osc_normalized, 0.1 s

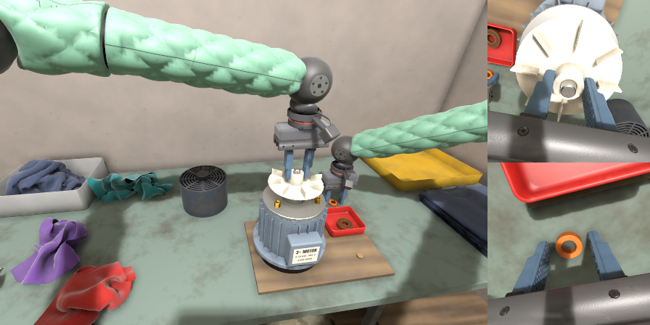R 656 -578 15, 0 0 -100, 23 97 0, 46. L 544 -325 263, 0 0 -100, 22 98 0, 33. Camera 145 -40 567, 81 -31 -50, -36 -93 0

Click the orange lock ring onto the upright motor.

[0.001, 0.003, 0.004, 0.000, 0.000, 0.000, 0.17, -0.001, 0.002, -0.026, 0.000, 0.000, 0.000, 1.00]
